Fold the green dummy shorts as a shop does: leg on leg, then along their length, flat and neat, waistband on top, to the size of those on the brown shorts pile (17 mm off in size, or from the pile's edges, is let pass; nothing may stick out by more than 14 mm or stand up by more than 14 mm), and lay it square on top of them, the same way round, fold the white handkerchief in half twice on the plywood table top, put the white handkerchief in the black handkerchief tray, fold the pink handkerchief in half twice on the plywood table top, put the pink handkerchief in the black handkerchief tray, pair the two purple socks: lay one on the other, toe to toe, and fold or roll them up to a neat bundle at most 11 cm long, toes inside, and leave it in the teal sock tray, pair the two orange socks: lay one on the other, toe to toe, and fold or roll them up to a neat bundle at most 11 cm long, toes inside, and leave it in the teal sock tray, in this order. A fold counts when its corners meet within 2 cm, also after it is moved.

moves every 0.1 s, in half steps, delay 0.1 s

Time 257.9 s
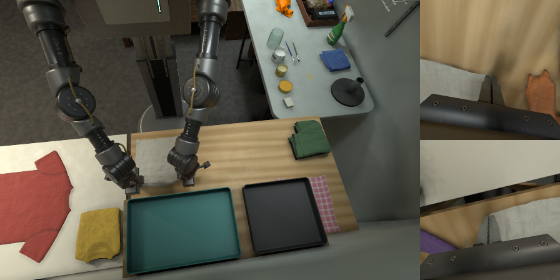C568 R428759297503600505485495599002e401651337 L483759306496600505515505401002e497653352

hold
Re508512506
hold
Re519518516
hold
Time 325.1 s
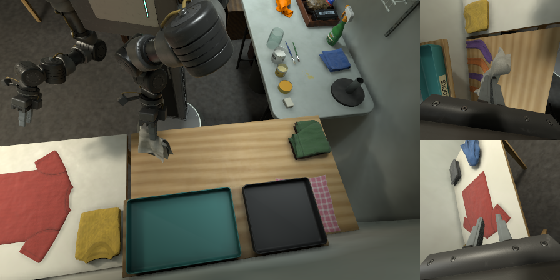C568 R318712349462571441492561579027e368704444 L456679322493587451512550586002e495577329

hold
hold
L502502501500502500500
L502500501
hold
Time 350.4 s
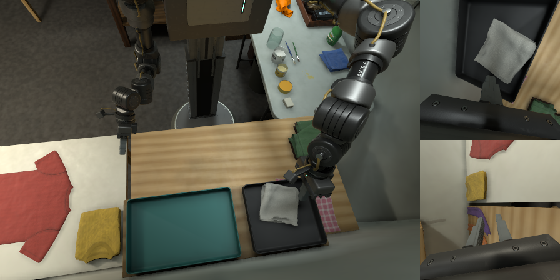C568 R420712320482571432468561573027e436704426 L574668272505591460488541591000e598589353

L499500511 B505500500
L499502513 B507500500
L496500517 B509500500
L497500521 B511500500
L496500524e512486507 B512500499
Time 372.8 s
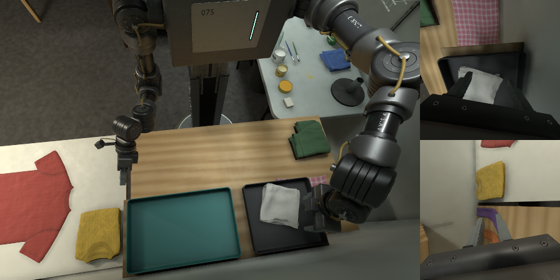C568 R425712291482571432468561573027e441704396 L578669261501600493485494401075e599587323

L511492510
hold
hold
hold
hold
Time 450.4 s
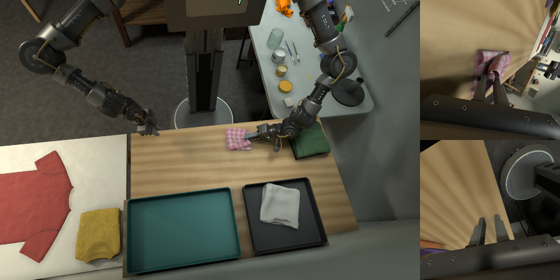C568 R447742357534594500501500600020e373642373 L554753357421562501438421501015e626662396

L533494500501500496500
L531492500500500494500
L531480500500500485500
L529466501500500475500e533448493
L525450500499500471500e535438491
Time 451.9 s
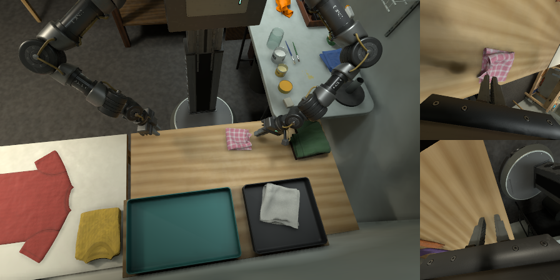C568 R447742357534594499501500600020e374642373 L562742356447585501415447501005e634645393

L464508497500500467500
L464510497500500467500
L460516498499500465500
L458520496501500463500
L460528498500500461500
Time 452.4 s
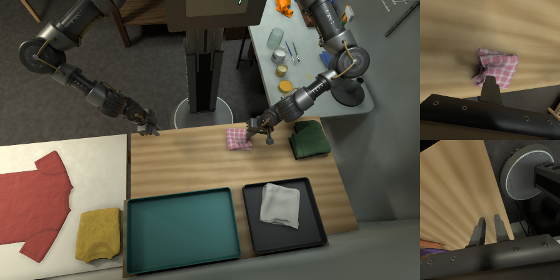C568 R447742357534594500501500600020e374642373 L553745356474597500403474501000e620644380

L467536498501500463500
L482544501499500471500
L496546501499500480500
L511534501
L517518502
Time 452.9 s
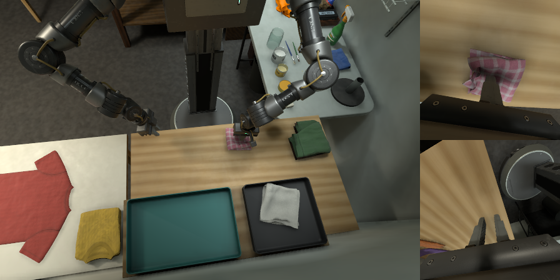C568 R447742357534594500501500600020e374642373 L548754355499600500400499501000e597649371

L523506500
L523502500
L521502501
L521506503
L519512503
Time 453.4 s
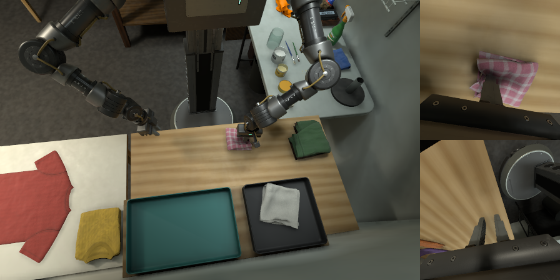C568 R447742357534594500501500600020e374642373 L553756356500600500400500501000e599650372

L515514502
L509510502
L502506501
L500504500
L500498500
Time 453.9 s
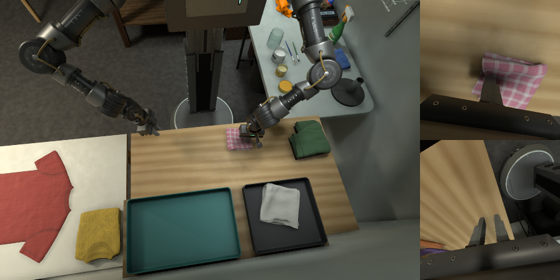C568 R447742357534594500501500600020e373641373 L556758356500600500400500501000e601651373

L504480501e506480492
L510460499e516468490
L520458499
L530470503
L546480503
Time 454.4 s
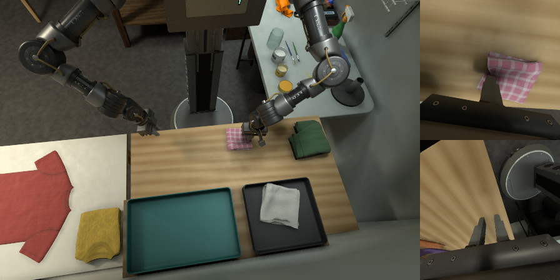C568 R447742357534594500501500600020e373642373 L558752356500600500400500501000e604646372

L554488503
L539494500
hold
hold
hold
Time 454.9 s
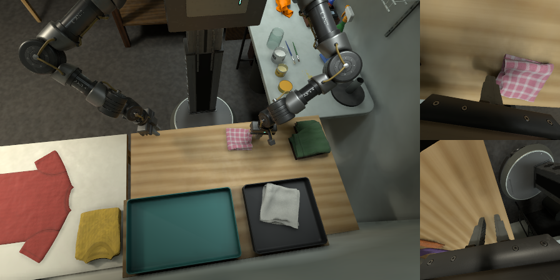C568 R447742357534594500501500600020e373642373 L567750356500600500400500501000e612643375

hold
L482496517501500510523
L465492532501500520540
L456492538501500527540
L459494533499500527540
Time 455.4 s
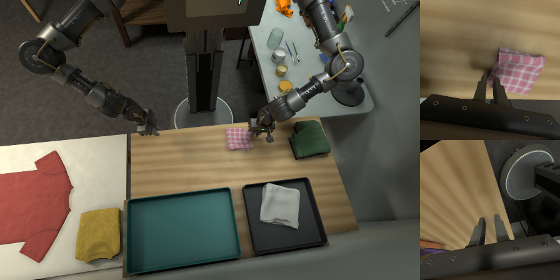C568 R447742357534594500501500600020e373642373 L562749360491600501400491501022e615644376

L464496528499500527540
L468498521500500525537
L472504511501500520500
L475510506500500515518
L480516503499500511500
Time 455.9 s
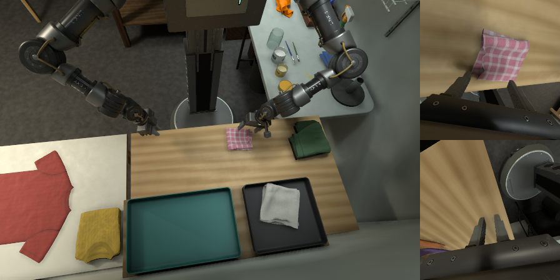C568 R447742357534594500501500600020e373642373 L554748365471596501404471501087e622647383

L485520504501500510500
L490522502
L494522501
L497516503
L500512500
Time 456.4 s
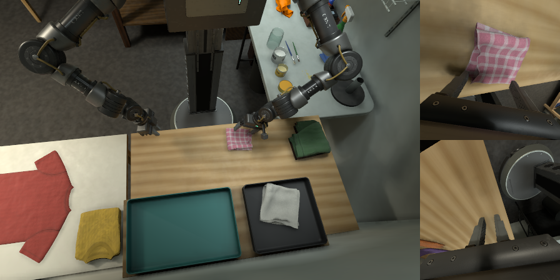C568 R447742357534594500501500600020e373642373 L551754366466594501406466501090e621652385

hold
L498504500
L495504503
L491504504
L487504507
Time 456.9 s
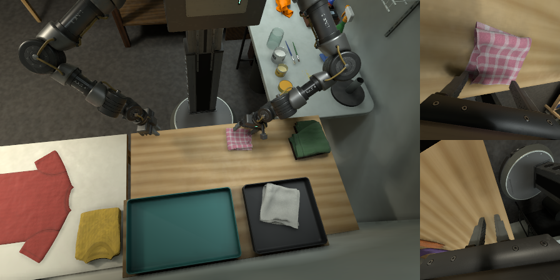C568 R447742357534594500501500600020e373642373 L550754366467594501406467501090e621653385

L486504510
L484504510
L486504510
L489504507
L493504506
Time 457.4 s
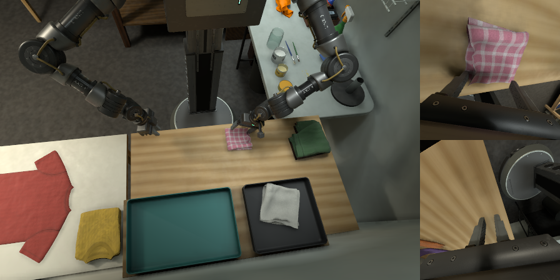C568 R447742357534594500501500600020e373642373 L547754368467594500406467501090e619654385

L495502503
hold
hold
hold
R530500503500500500497 L499502502500500506500
R560500507500498502493 L500500502500500508500
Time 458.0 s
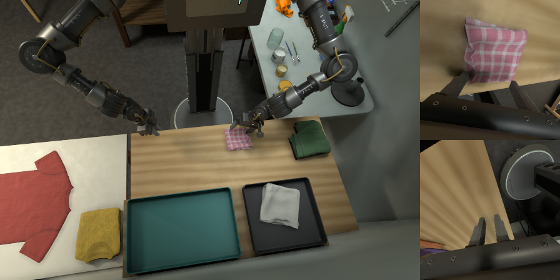C568 R447742357534594500501500600020e373642373 L546754368467594501406467501090e619654385

R579502511 L500500502501500510500
R581502508499496502497 L502500500501500510500
R579502509e564522459 L502500500501500510500
R581500510500498502500 L502500500501500510500
R579502509500498502500 L502500500499500511500
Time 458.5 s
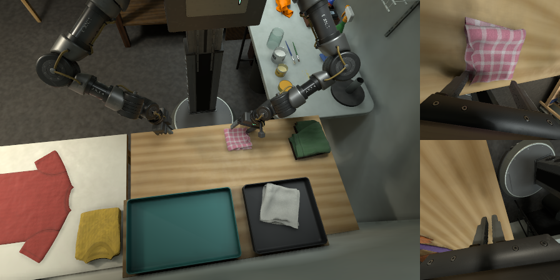C568 R464742359533594500499501600010e386648364 L546753368460592501408460501090e622654387

R579502509500496502497 L502500500499500511500
R579502509 L502500500501500510500
R583502508500498502495 L502500500501500510500
R583504508500498502500 L502500500501500510500
R587504509500496502500e590516473 L502500500501500510500
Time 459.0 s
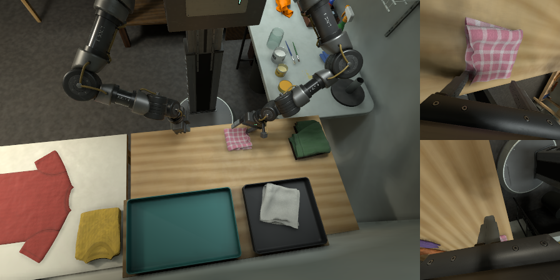C568 R484743361532595501497500600000e404654355 L547752368454589501411454501090e625654390

R598506510500496502500e603516475 L502500501499500511500
R606506512499496502500e613516481 L502500501499500513500
R610506511499496502500e617516488 L502498501500500515500
R610508511499496502500e617516497 L504498501500500515500
R602512511e608514503 L502498501500500515500
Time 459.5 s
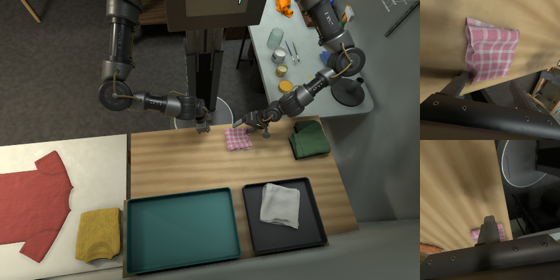C568 R509744363530595502493500600000e430658350 L547751368446584500416446501089e628655393

R594514513 L504498499500500515500
R579516511 L504498499502500514500
R566520508 L502500500501500512500
R547532505 L500502500500500508500
R529542501
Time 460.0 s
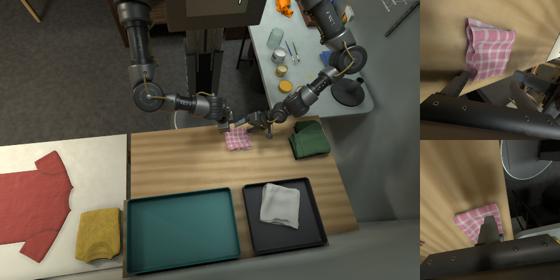C568 R531748365529596502492500600000e453662352 L548750368437578501422437501089e631656396

R512542499
R506534500
R501524498
R500516500
R500508500
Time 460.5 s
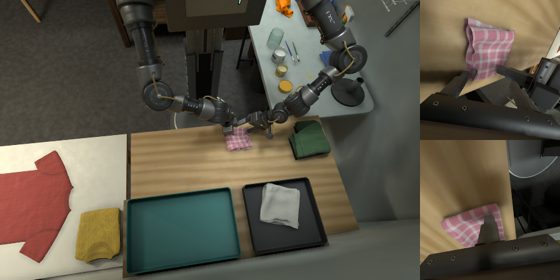C568 R536757365529596502492500600000e458666357 L548750368436577501423436501089e631656397

R500504500
hold
L500504500
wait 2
R504504499
R506504499
R509504496
R509504496
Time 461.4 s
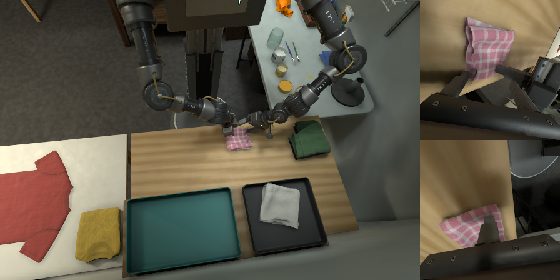C568 R536758365529596502492500600000e459667357 L548750368436577501423436501090e631656397

R511504493
R509504494
R507504496
hold
hold
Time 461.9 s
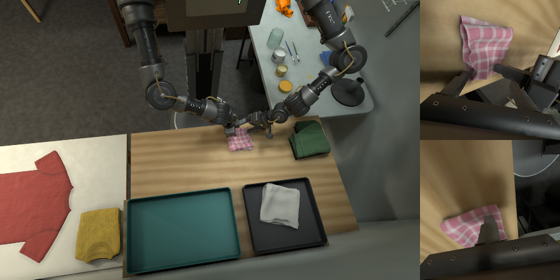C568 R538758364529596502492500600000e461666357 L548750368436577501423436501089e631656397

R500504498
hold
R500498498
R498486499
R489470499
R480454501e478474477
R468450504 L500498502
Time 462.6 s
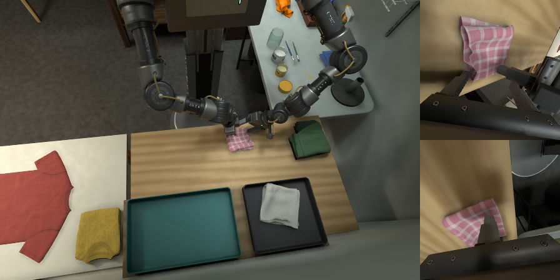C568 R537754364529596502493500600000e460665356 L548750368436577501423436501089e631656397

R460456504 L502488501
R458468505 L506478500500500498487
R464478503 L512472499500500494500
R470488506 L521476501499500488477e514468490
R478492504 L525478502501500487500
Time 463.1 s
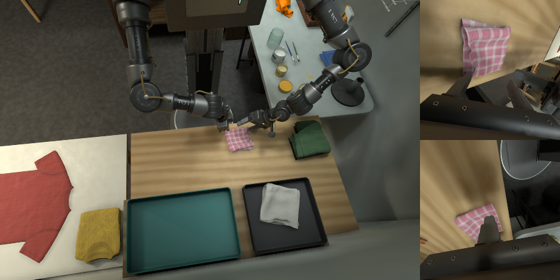C568 R528745366529596502493501600000e450661351 L550746368438579501421438501070e633653397

R480496503 L531484500501500487486
R484496502 L533488500501500487500
R485498504 L531494498500500485490
R485498504 L526500497500500484500
R485498504 L524508498500500484490
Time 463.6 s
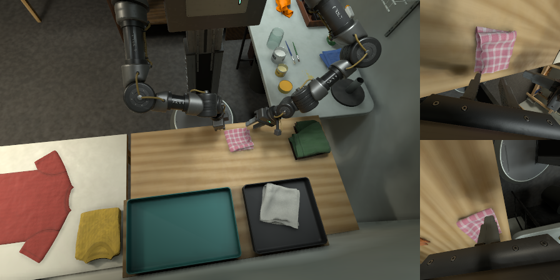C568 R523744366529596502493501600000e445660351 L558743368448585500415448500040e636646395

R486498503 L524514496500502484500
R488498503 L526520495500502484490
R488498503 L525526494500500484500
R490500502 L520522497500500485500
L510512498
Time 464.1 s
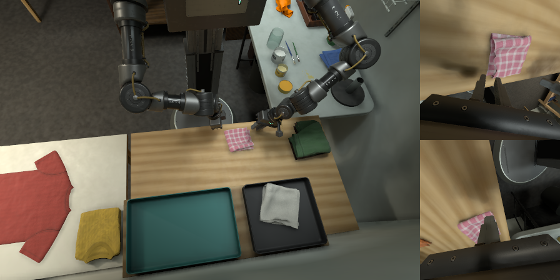C568 R520743367529596502493500600000e442660350 L564747367461592501408461501019e634645393

hold
hold
hold
R515504488500494508511
R528508474498490515523 L500500500
R537512468496488517500
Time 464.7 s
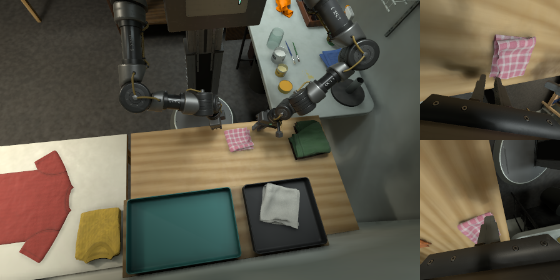C568 R521744367528596502491500600000e444660350 L565748367463593501407463501019e633646392

R535518475496486517527
R531524484497486519500
R525528492497486519500
R522536498496488517500
R519542503496488517500
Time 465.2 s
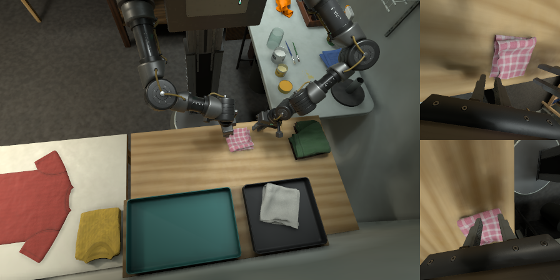C568 R529749361512599502479500598035e465657352 L565748367463593501407463501019e633646392

R514538505497492511500
R505528503
R496516499
R491506496
R489502497
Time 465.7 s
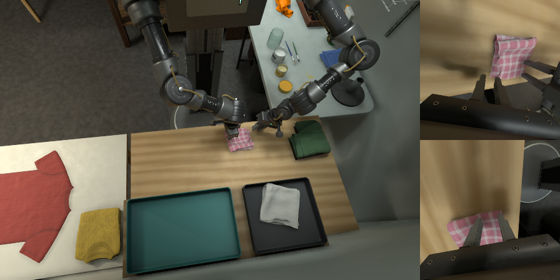C568 R532757361503600501474500596035e475659357 L565748367463593501407463501019e633646392

R491500498
hold
hold
hold
hold
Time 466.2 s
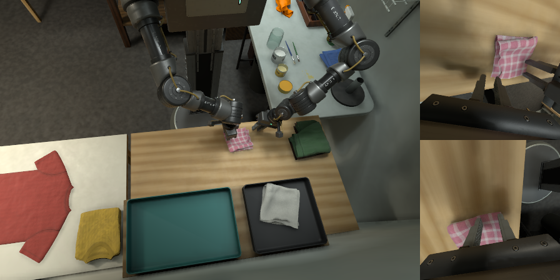C568 R530757361503600501474500597035e473660357 L565748367463593501407463501019e633646392

R500480500e501484489
R498462500500500500497 L500500500500498500500
R484454500502502493500 L496500501500488494500
R465458501504504484496 L493500504502476485500
R442464498506506482500 L486498503501470481500
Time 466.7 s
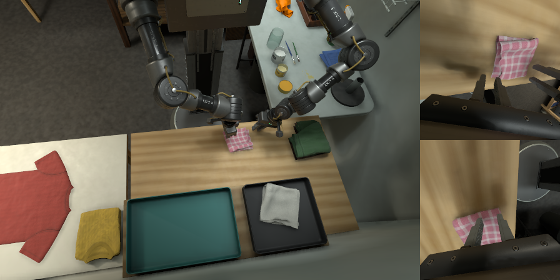C568 R528750361506600501475500597031e471656353 L565748367465594499406465496019e633646392

R429470498506506482497 L484498500501472479500
R424476495505506486500 L485500500503482481500
R424480495502506491500 L488500501504492483500
R422482493500506494500e403486492 L492502500504498484500
R416484493501508496495e400484495 L492502500503500487500
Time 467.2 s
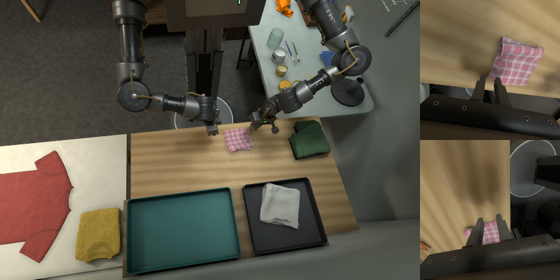C568 R510743360519598503480501598028e443655347 L561748367481598496404481480019e626647386

R409486490503508495500e393484503 L489502499502502485500
R402490490503506495500e389486512 L487500497502500485500
R398492487501506496500e383482520 L486500495504500484500
R400496489501506496500e389482526 L491502496503500487500
R434498492e426486519 L496500499502500491500
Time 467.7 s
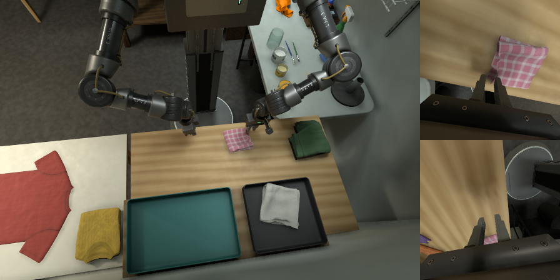C568 R486740358523597503486500599023e416651349 L559749366494600499402494480019e616647379

R475498498500502498497 L500500500
R500500500500500500500
hold
R502500500
hold
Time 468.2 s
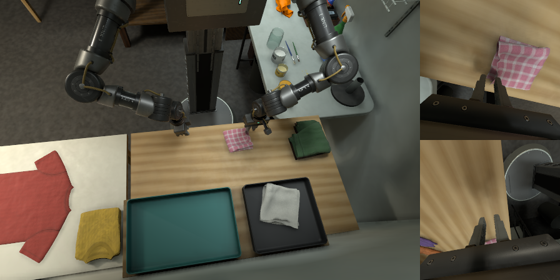C568 R481740357524597503487500599020e407649352 L559749366496600499402496480019e613647377

hold
hold
hold
hold
L497518513500502500500
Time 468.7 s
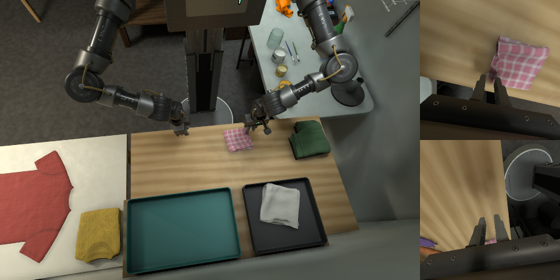C568 R481740357524597503487500599020e407649352 L558749366496600499402496480019e613647377

L494536524500504500500
L495544522
L498538507
L500530500
L498522500
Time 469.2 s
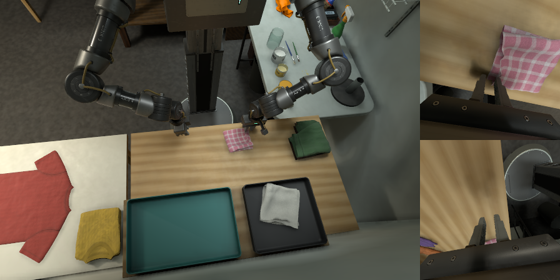C568 R481740357524597503487500599020e407649352 L558757370496600500402496481019e611653379

L500512500
hold
hold
hold
hold
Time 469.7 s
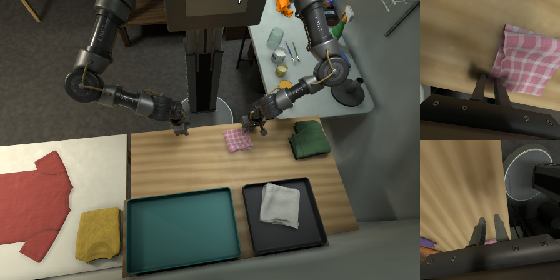C568 R481740357524597503487500599020e407649352 L558759370496600499402496481019e611654380

L498504500500500500495
L496504501500500500491
L496504499500500502500
L498504499
L498504500
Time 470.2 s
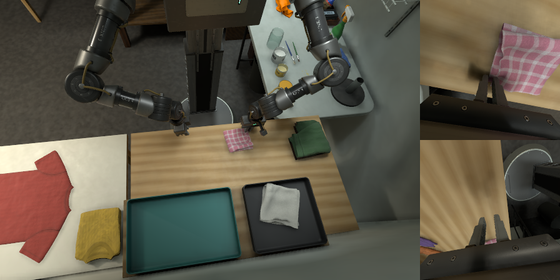C568 R481740357524597503487500599020e407649352 L557759369495600499402495481011e611654380

hold
hold
L498504500499500502500
L498504500499500504497
L498504500500500506500
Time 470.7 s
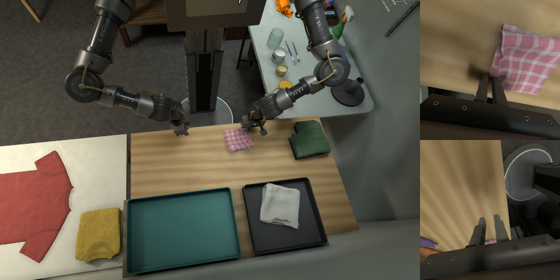C568 R481740357524597503487500599020e407649352 L557759369494600499402494481011e611654380

L496504499500500506495
L498504500499500504500
L498504500499500504500e504498501
hold
L498504500500500502500
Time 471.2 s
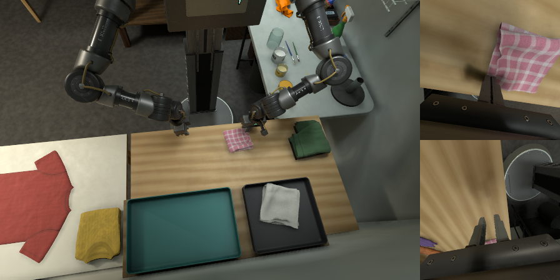C568 R481740357524597503487500599020e407649352 L556758369490599498402489482001e613654381

hold
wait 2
L498496500501500498500
L498490500500500494500
L496484499502500491500
L493482498503500489500
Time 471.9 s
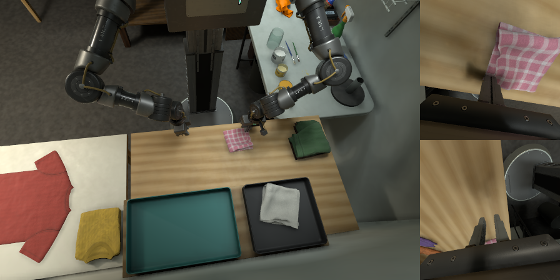C568 R481740357524597503487500599020e407649352 L556757369492600498402492482001e612654380

L494488500502500491495
hold
hold
L502500500
hold
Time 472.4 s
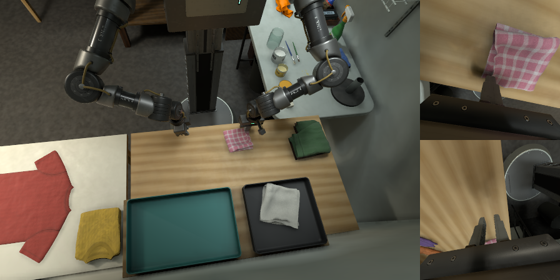C568 R481740357524597503487500599020e407649352 L555755369497600499402496482000e609652377

hold
hold
L499488494501500498510
L501478487501500496514
L500480477501500496500
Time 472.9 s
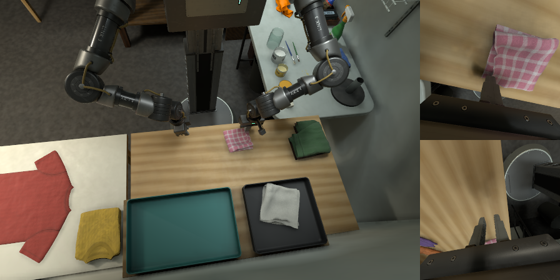C568 R481740357524597503487500599020e407649352 L555754368497600500402497481004e608652377

L501490471501500498508
L500496467
L499498465500500500506
L499500471
L500502477
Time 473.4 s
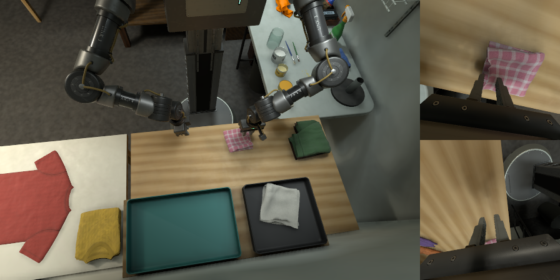C568 R481740357524597503487500599020e407649352 L555752361499600501402499481025e605649374

L501512489
L505522497
L509522504
L515516502
L513514503
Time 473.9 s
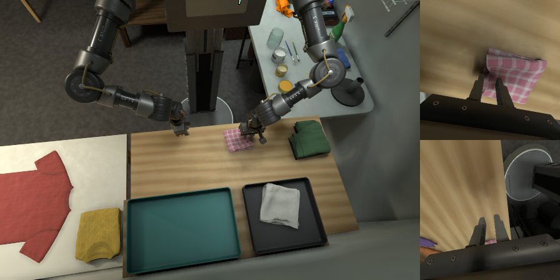C568 R481740357524597503487500599020e407649352 L556755359499600501402499481025e604650374

L511516503
L507514502
L502510501
L500504500
hold
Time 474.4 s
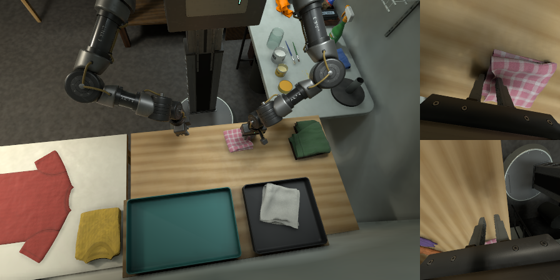C568 R481740357524597503487500599020e407649352 L558758359499600500402499481025e605652376

hold
L498504500500500500497
L498504499500500500504
L496502499500500500505
L498504499500500500505
L496504499
